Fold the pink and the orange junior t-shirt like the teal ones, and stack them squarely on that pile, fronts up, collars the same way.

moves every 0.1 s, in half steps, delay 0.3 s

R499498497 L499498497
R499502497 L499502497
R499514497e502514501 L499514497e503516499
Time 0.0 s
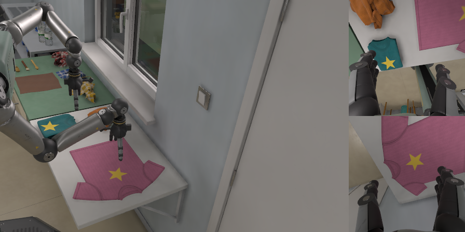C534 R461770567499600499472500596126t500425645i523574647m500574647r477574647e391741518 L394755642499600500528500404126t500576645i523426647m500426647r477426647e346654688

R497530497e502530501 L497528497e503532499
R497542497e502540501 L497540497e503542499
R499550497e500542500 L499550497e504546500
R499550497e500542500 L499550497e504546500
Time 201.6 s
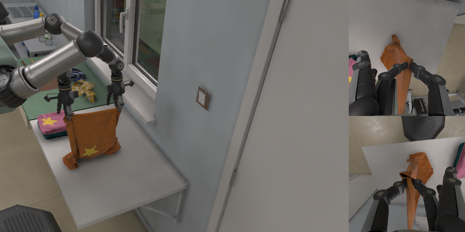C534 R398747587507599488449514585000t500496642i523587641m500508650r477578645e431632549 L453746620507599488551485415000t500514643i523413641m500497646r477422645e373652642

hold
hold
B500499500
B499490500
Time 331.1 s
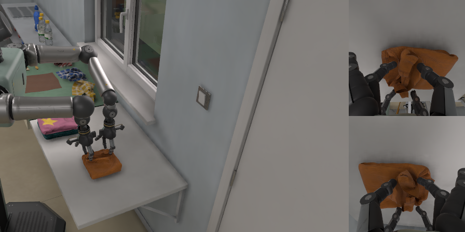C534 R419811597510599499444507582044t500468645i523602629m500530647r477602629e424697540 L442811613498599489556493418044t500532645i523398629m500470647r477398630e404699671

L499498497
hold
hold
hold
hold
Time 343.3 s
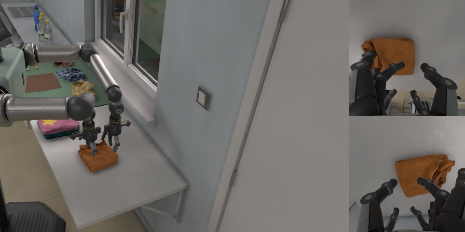C534 R425795588506600504448499586044t500469645i523602629m500530647r477602629e426687522 L449795603493600496551500414034t500541645i523430648m500489647r477429650e409690655

Rt500490500i500495504m500491500r500494505 Li500516502r500517502
Ri500486510m500494502r500486510 Li500516501r500517502
Ri500486510m500494502r500486510 Li500516500r500514501
Ri500486509m500493501r500486509 Li500516499r500511500
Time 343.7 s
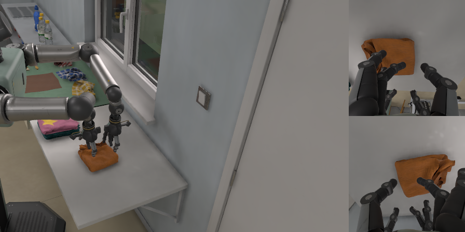C534 R425795588506600504448499586044t500469645i523602629m500530647r477602629e426687522 L449795603493600496551500414033t500541645i523449653m500490647r477448655e409690655

Ri500485508m500491500r500485508 Li500516498r500506499
Ri500485508m500490499r500485507 Li500516497r500504499
Ri500485507m500490498r500485507 Li500514497r500504499
Ri500484506m500492499r500484506 Li500511497r500506499
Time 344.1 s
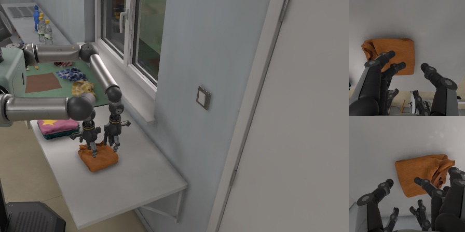C534 R425795588506600504448499586045t500460645i523589639m500523648r477589639e426687522 L449795603493600496551500414033t500541645i523467653m500491647r477465657e409690655

Ri500484505m500495499r500484505 Li500508497r500506499
Ri500484504r500484504 Li500506497r500505499
Ri500484503r500484503 Lr500504498
Ri500484503r500484502 Lr500504498
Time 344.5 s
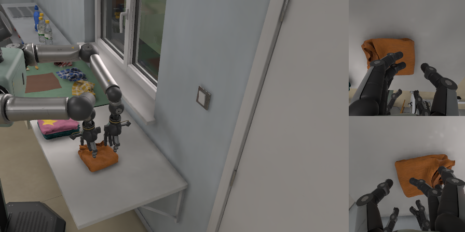C534 R425795588506600504448499586035t500459645i523572647m500512647r477571647e426687522 L449795603493600496551500414033t500541645i523484650m500491647r477471655e409690655

Ri500484502r500484502 Li500501499r500504498
Ri500484501r500484501 Lr500505498
R498502499i500484500r500484500 L498502499500498500500r500505498
R499504497i500484499r500484499 L498504499r500505498
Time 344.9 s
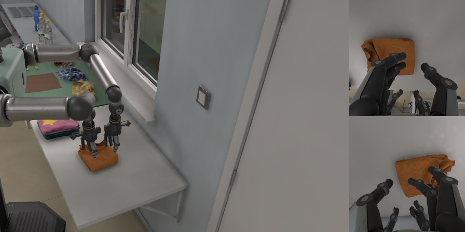C534 R425795588506600504448499586033t500459645i523553652m500510647r477552652e426687522 L449795603493600496551500414033t500541645i523490647m500491647r477477654e409690655

R501508498500498500500i500484498r500484498 L498508499r500505498
R501510498i500484498r500484498 L500510500500498500500r500504497
R501512496502498501500i500484497r500484497 L501512498502496501500r500504497
R504514495502496501500i500486496r500486496 L501516498r500504497
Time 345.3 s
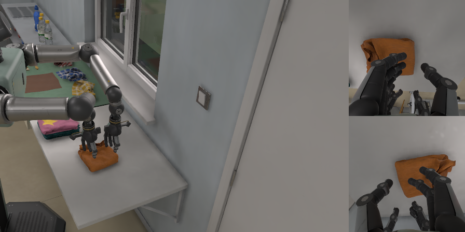C534 R425796588506600504448499586033t500459645i523535652m500510647r477534652e426687522 L449796603493600496552500415033t500541645i523490647m500491647r477483651e409690655

R504516495502496501500i500489496 L501518498502498501500r500503498
R503518497r500494497 L500516500501496503500
R503516497503498499500 L500516500
R503516497503496499500 L500518500502496501500
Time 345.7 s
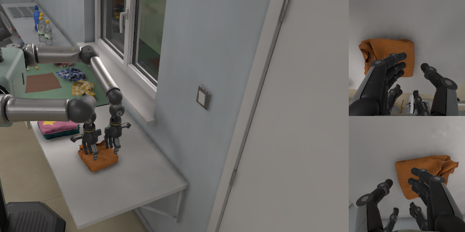C534 R426799587505600505447499584033t500459645i523516649m500510647r477516649e426689521 L450799602493600497554501416033t500541645i523490647m500491647r477488648e410692653

R501516496502496501500 L501516498
R501516496502496501500 L501516498502496501500
R504516495502496501500 L503516499502496501500
R504516495 L501516498
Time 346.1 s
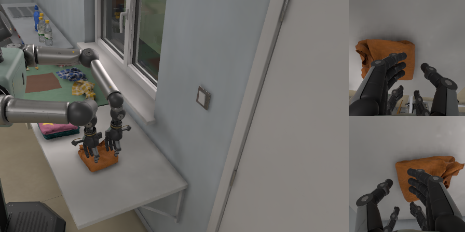C534 R427802587505600507445498583033t500459645i523510647m500510647r477510647e427692519 L450802602491600497555503417033t500541645i523490647m500491647r477490647e410695651

R503514497502498501500 L500514500502498501500
R501510498 L499512502
R501508498500498500500 L500508500500498500500
R501506498500498500500 L498504499
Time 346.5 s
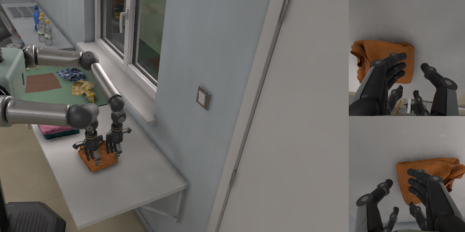C534 R428807586504600508443496582033t500459645i523510647m500510647r477510646e427694518 L451807602491600499558504418033t500541645i523490647m500491647r477490647e411698648

L498502499500498500500
hold
hold
hold
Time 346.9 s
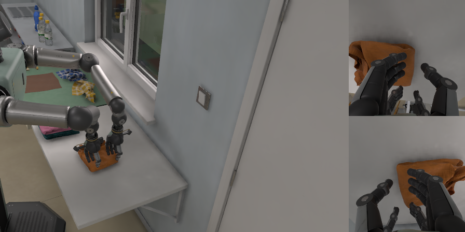C534 R429809585504600508441495581033t500459645i523510647m500510647r477510646e427696518 L451809602490600499559505419033t500541645i523490647m500491647r477490647e411700647

R497502501 L497502501
R497506501502500501500 L497506501
R497512501 L497512501
R498516499502500501500 L498516499503500499500
R496518499 L498516499
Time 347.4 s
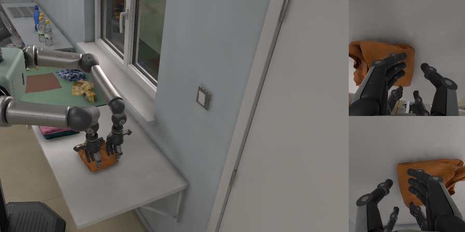C534 R429809585504600509441495581033t500459645i523510647m500510647r477510646e427696518 L452809602490600499559505420033t500541645i523490647m500491647r477490647e411700647

R496518499502500501500 L496516499502502501500
R497514501 L496514500
R498510499e500506506 L497510501502500501500
Re500502506
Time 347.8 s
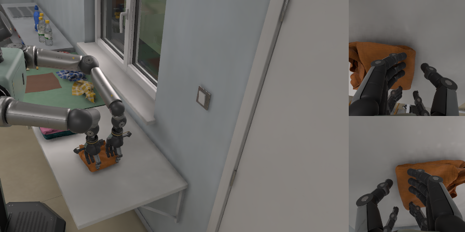C534 R428813585503599510441494581033t500459645i523510647m500510647r477510646e427699517 L452813602490600500559506420033t500541645i523490647m500491647r477490647e411702645

L497500501
hold
hold
R497500501
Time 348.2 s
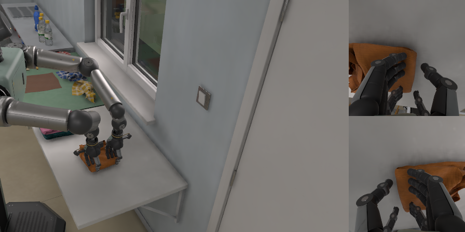C534 R428815585503599510441493581033t500459645i523510647m500510647r477510646e427700518 L451815602490599501559507419033t500541645i523490647m500491647r477490647e411704643

R499510502 L497508501
R499518502 L497518501
R497520501 L496522499
R498518499 L496520499
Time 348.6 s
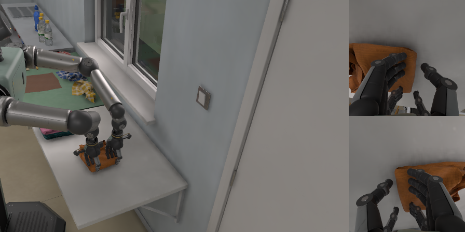C534 R428816585503599511441493581033t500459645i523510647m500510647r477510646e427700517 L451815602490599501559507419033t500541645i523490647m500491647r477490647e411704643

R498514499 L497514501
R498508499 L496506500
R498504499
R498504499499500502500
